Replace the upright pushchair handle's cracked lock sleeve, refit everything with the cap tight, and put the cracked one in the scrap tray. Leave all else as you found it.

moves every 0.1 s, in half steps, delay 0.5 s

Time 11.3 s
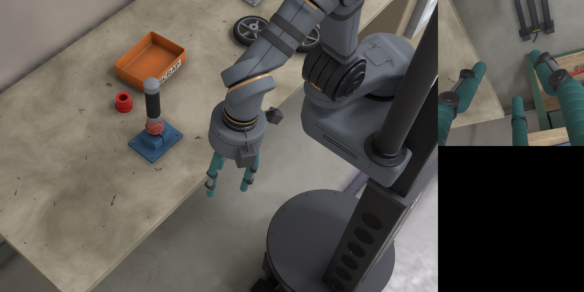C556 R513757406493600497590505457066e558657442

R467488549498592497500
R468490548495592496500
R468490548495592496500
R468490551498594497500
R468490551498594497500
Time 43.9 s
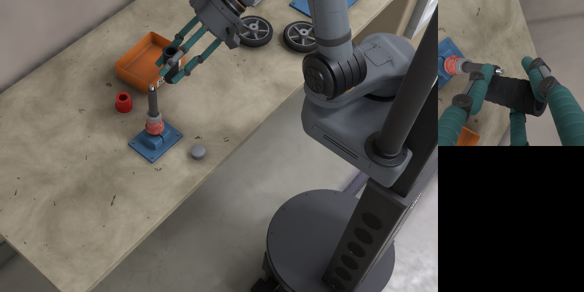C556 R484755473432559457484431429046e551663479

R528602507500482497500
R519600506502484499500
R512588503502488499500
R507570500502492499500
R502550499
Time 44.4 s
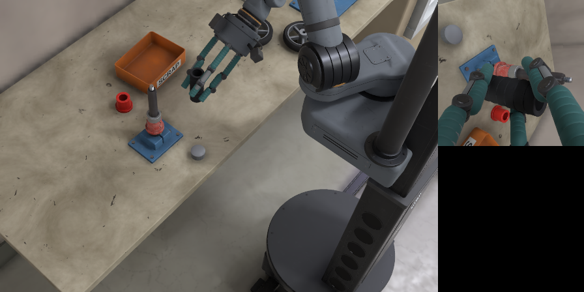C556 R499780479442559444498430428046e546680507

R500534500
R501520502
R501512502
R500506500
hold
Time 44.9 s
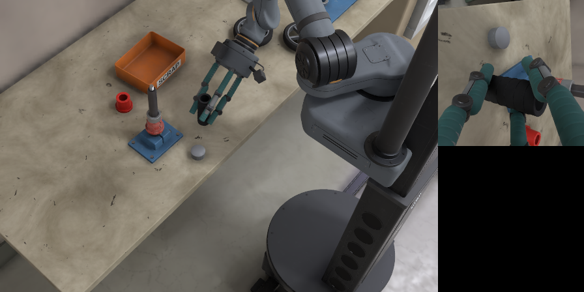C556 R503806480450559436508430429046e541705523

hold
R498500501500500500500
hold
hold
hold
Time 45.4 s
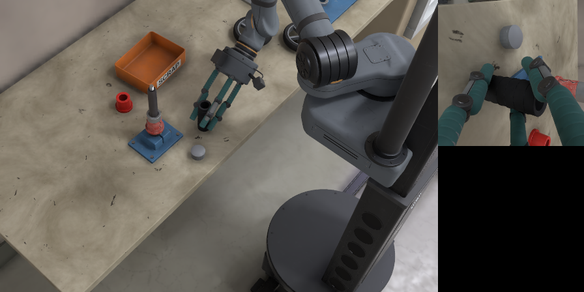C556 R503810480450559437507430429046e541708524

R500500500500500500518
R500502500
R502504499
hold
hold
hold
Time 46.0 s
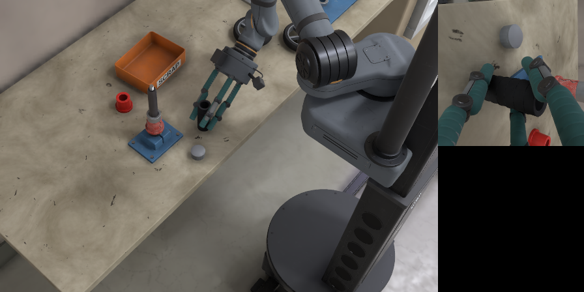C556 R503810480450559437507430429046e541708524

R500500500500498500500
R504490505
R509476513500500500492
R519452526502502499500
R527430537502502496500
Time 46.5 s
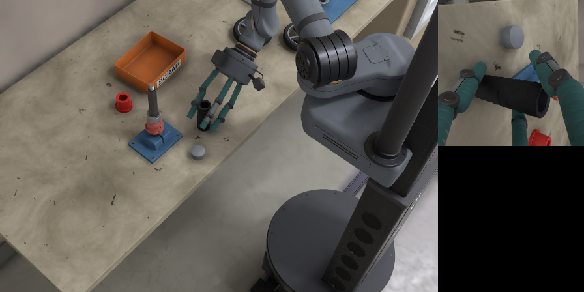C556 R503810480450559437507430429066e541708524

R512416531507506485500
R484408512512512472500
R464412492517516465500
R455422483518518464500
R451430481518518464500
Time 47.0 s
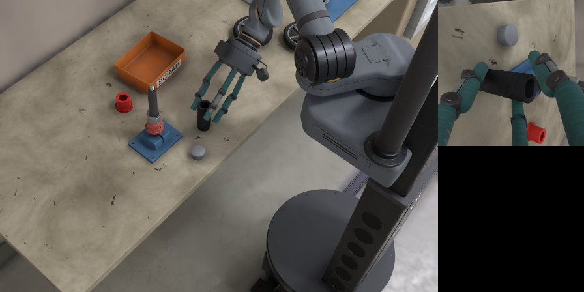C556 R507800485450561438506431428058e546698524

R451436481520520466500
R449438478522522469500
R447440475523524471500
R443442472523524471500
R440446472524526472500
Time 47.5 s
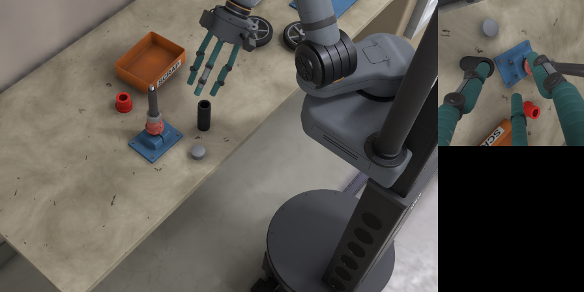C556 R500778484465582455475446420058e542668493

R434454467526526474500
R429464460526526474500
R443510470523522481500
R465570483516516488500
R488604494506508495500
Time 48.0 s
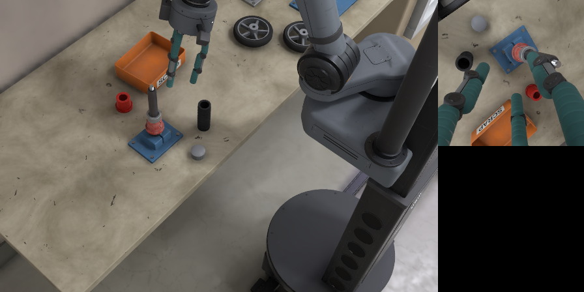C556 R486763478486597481446476419058e541662469

R500612500502504499500
R504604502e467542499
R504592499
R503568500
R504546502498500501465
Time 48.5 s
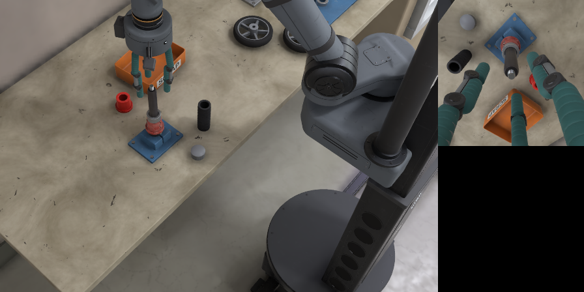C556 R473770472500600500431500427058e524671462

R502524503
R503510500
hold
hold
hold
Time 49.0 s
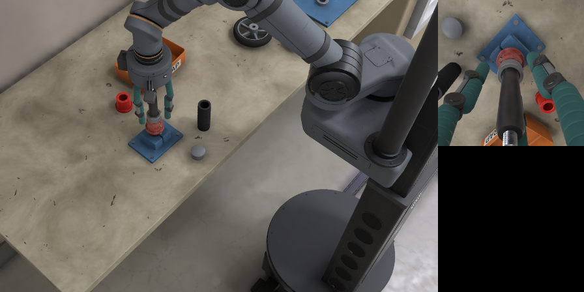C556 R473791472500600500431500428058e517680462

hold
hold
hold
R500484500
R500464500
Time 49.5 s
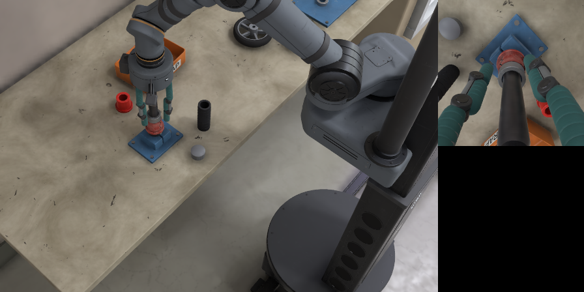C556 R474792472500600500431500428044e517681462

R500436500
R500416500
R500402500
R501398502
R505404514
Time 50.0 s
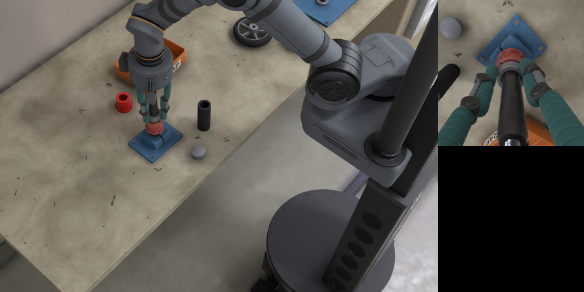C556 R473790472500600500431500428034e517680462

R511420529
R520472555
R528526576
R533558582
R531568579
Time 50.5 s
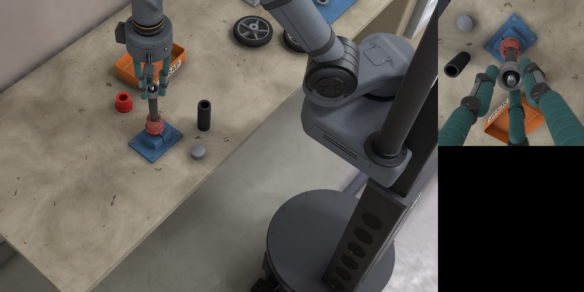C556 R474763473499600500431499428034e528669462

R532570574e488522538
R529572570503500500500e487524539
R528576566e483524547
R527578567e482530550
R527580567
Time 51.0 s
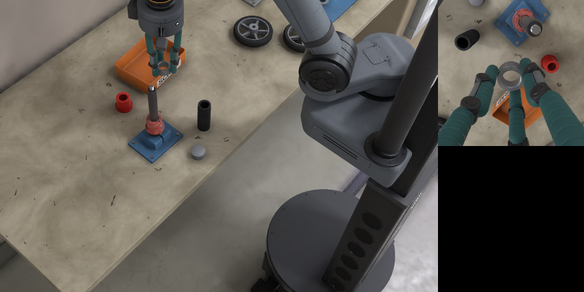C556 R480767489500600499431499428034e529667470

R528580562
R525582558
R523584555
R519580546
R514570532
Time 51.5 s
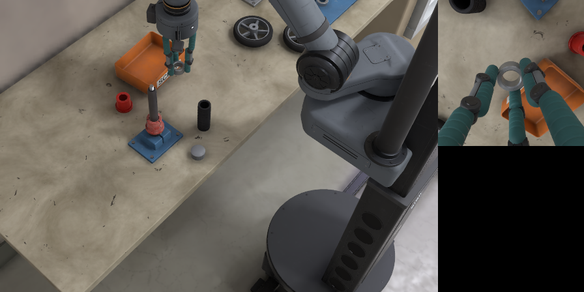C556 R488788508500600499431500428034e525674483

R507552517
R501536504
R500522500
R499514498
hold
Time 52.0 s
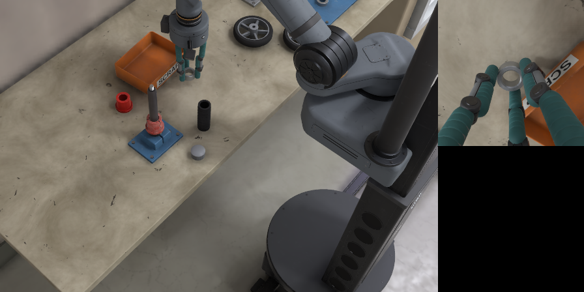C556 R494812522500600499431500428034e519690501

hold
R498500501
hold
hold
hold
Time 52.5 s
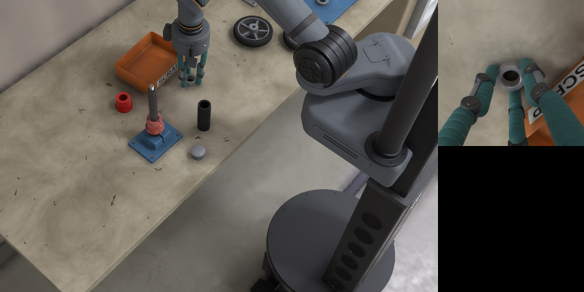C556 R495817523500600500431500428034e517694503

R502502499500500500518
hold
R500504497
hold
hold
hold
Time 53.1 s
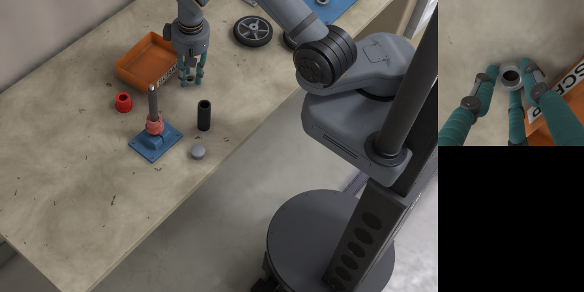C556 R494817523500600500431500428034e517694503

R500498500
R500486500
R500470500500500500508
R496446491
R491426477
R484416462
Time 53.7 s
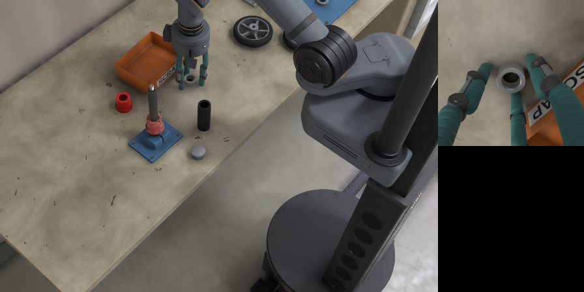C556 R495818523500600500431500428052e517694503

R480412453
R477414445
R475416442
R475418439
R474418437
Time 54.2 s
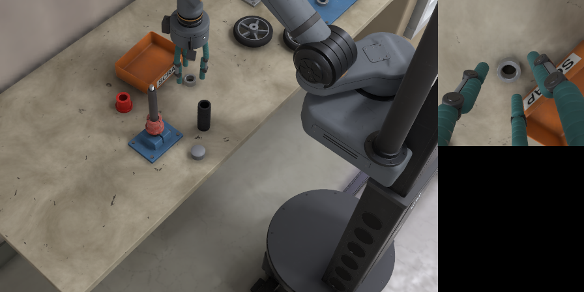C556 R493804520499600500431500428060e521683495

R473420433
R470424432
R471426430
R470430428
R468436422
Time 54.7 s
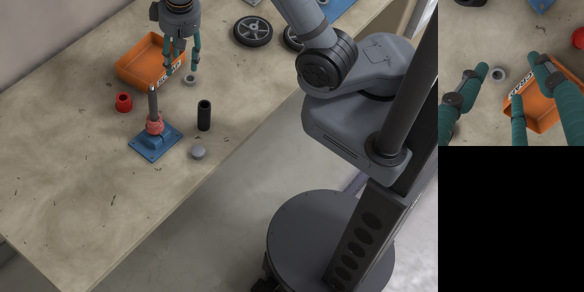C556 R488784506499600501431500428060e526672483

R466448416
R470492428
R477544445
R485584469
R495600489e466536490
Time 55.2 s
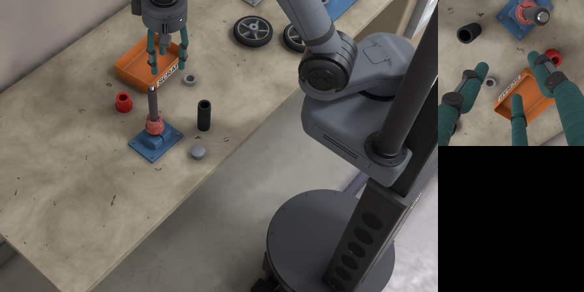C556 R480761486500600501431500428060e531666467

R500606500498500501500
R500604500
R501594502
R501578502
R500556500
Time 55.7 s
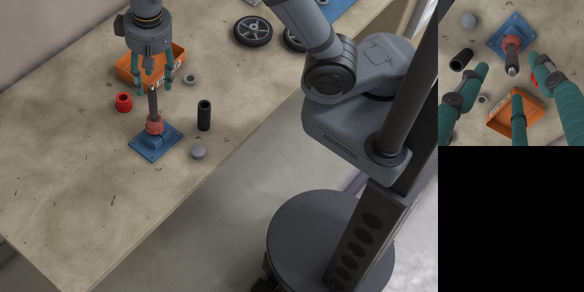C556 R474766472500600501431501428060e526669462

R500538500500500503464
R501520502
R501508502500500500500
hold
hold
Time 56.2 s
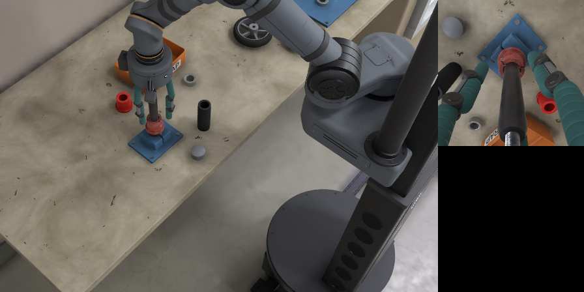C556 R474793472501600500431500428060e515681463

hold
R500484500
R500462500
R500432500
R500410500
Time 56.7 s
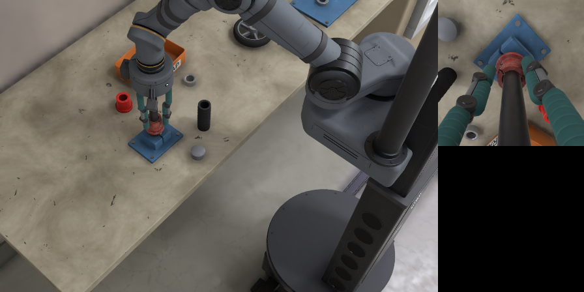C556 R473797472500600500431500428038e514683463

R500398500
R500394500
R500392500
R498394504
R496408525
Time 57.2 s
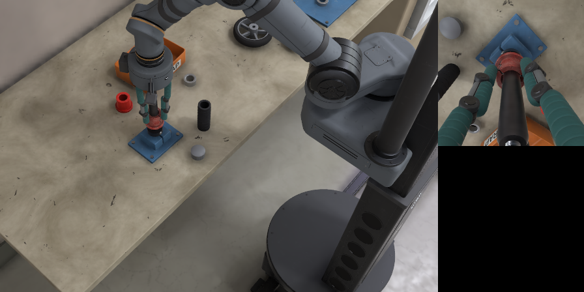C556 R474789472500600500431500428036e518678462

R493434552
R489480580
R486522597
R486546599e470528554
R488554598
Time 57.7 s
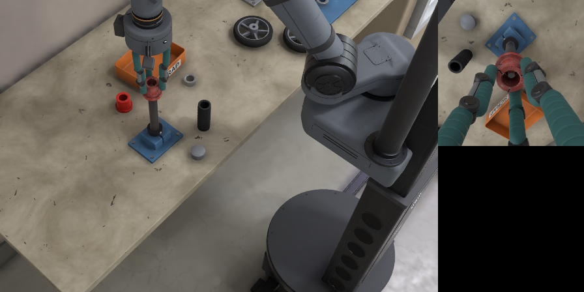C556 R474760472500600500431500428036e528667462

R490558591
R489562590
R488566588
R489570587
R489572583
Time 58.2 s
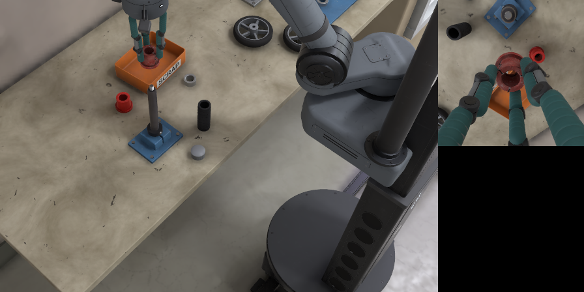C556 R471759495501600499431500428036e522672478

R491574579
R492576570
R492572558
R494556536
R496538518
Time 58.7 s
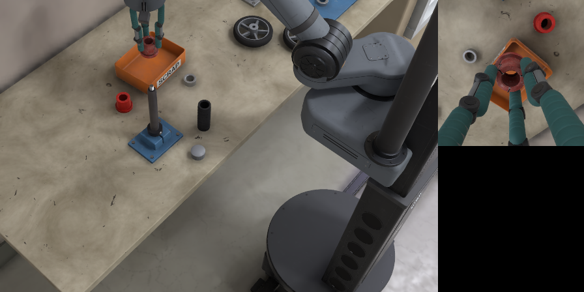C556 R468774516501600499431500428036e516680491

R496520505
hold
hold
hold
R498514501
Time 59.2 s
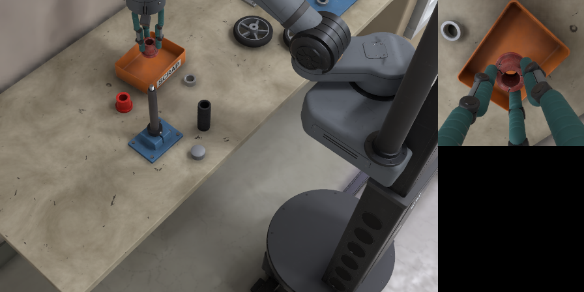C556 R466794534500600499431500428036e510695506

R497530502
R497548502
R498558501
R500552500
R500538500
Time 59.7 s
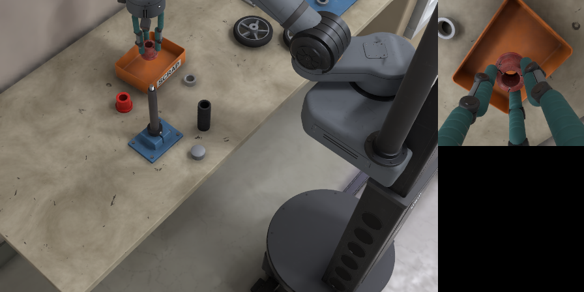C556 R466796534500600500431500428036e509696506

R500524500
R500514500
hold
R502506499
hold
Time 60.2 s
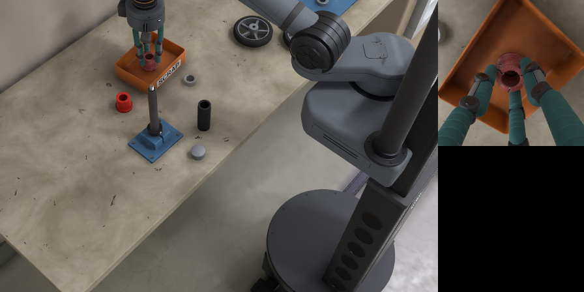C556 R465810535500600499431500428036e506705508

hold
R500500500
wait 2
R500500500
R500500500500500500513
R500502500
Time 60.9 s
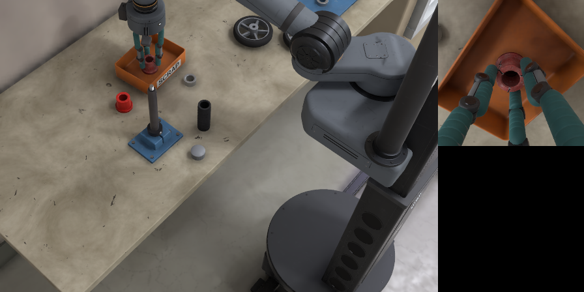C556 R465811535500600500431500428036e506705508

R502504499
R502504499
hold
R500488500
R499470498500500500511
R493448488
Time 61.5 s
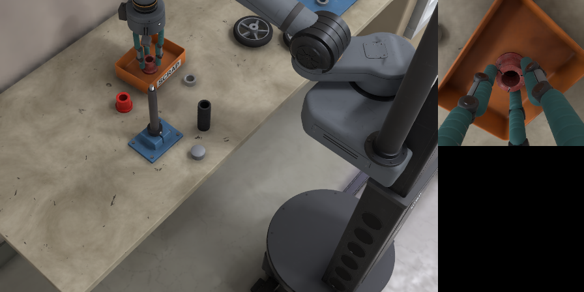C556 R465811535500600500431500428040e506705508

R487432472
R475436446
R465454419
R456476403
R455494401
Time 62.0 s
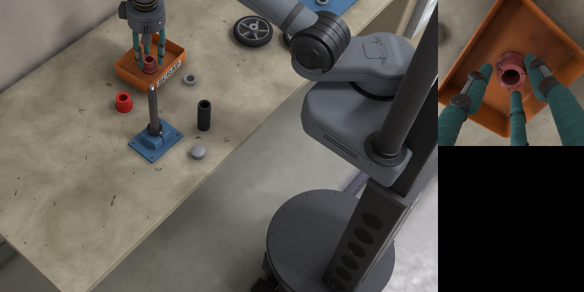C556 R465807534500600500431500428051e507701507

R460512408
R465530419
R476536443
R486536471
R494522492
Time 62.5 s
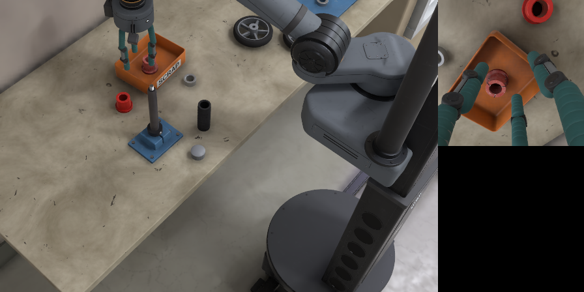C556 R457795515500600500431500428060e504696493

hold
R500500500
hold
hold
R500508500
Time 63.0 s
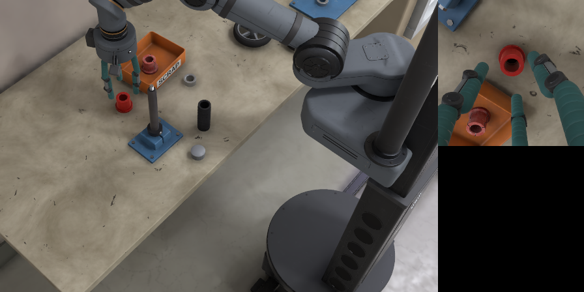C556 R450802500501600500431501428060e500702485

R500518500
R500528500
R499536498
R499532498
R500524500500500500464
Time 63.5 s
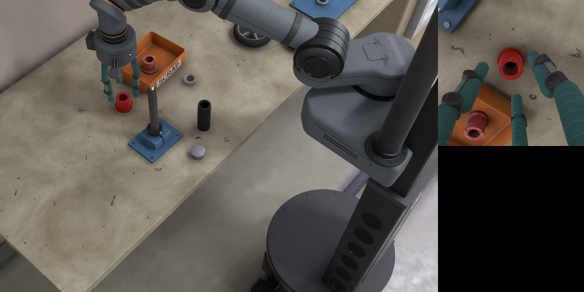C556 R450803500500600500431500428060e499703485

R498514501
hold
R500502500
hold
hold
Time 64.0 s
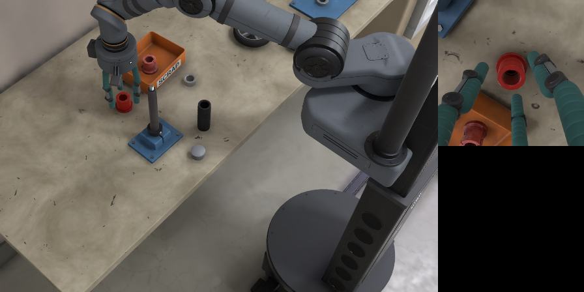C556 R450811500500600500431500428060e498708485

hold
R500484500
R500466500
R502440499
R505422496
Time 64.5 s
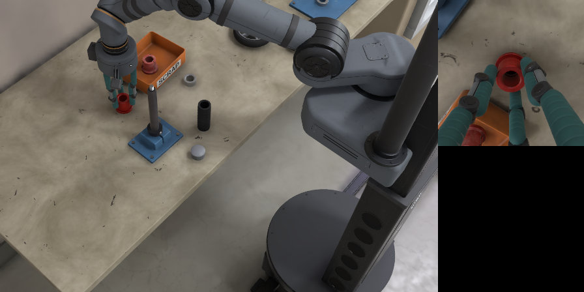C556 R450812500500600500431500428036e498709485

R509408491e525446484
R512402486
R518400477
R523402473
R526404468
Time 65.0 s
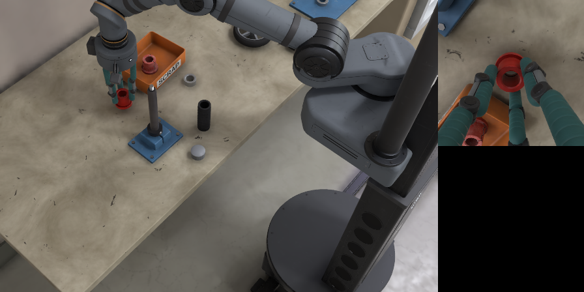C556 R450805500500600500431500428036e499703485

R532408462
R537414456
R542418449
R547426443
R552438439
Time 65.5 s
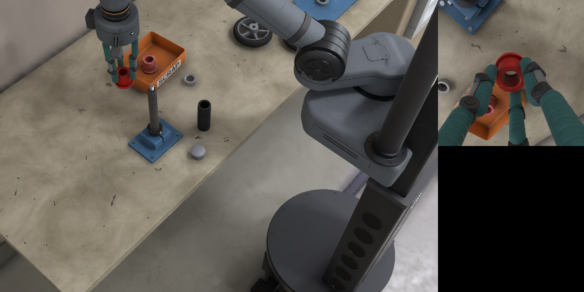C556 R454776495499600500431500428036e510683479

R551464438
R546490444
R530512466
R511522487
R502518499
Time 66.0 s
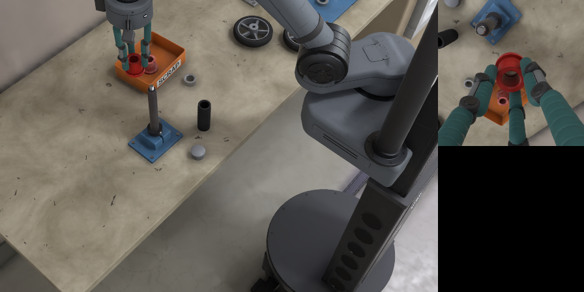C556 R464756483499600500431499428036e521671471

hold
R500500500
hold
hold
R499510498
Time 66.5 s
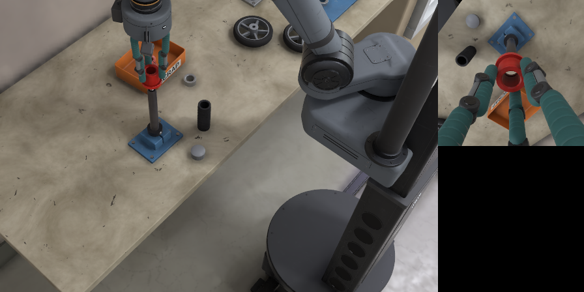C556 R474754472500600500431500428036e529666463

R499522498
R499528498
R500528500
R500532500
R500540500
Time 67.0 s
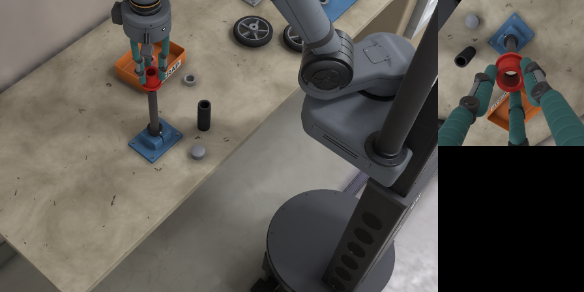C556 R473755472500600500431500428036e529666463

R502558499
R500576500e478524494
R500584500e474532494
R500586500
R500584500
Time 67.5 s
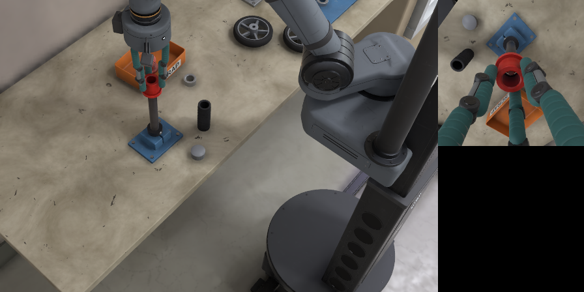C556 R473762472500600500431500428036e527667463

R500578500
R502562499
R502542499
R502524499
R500514500
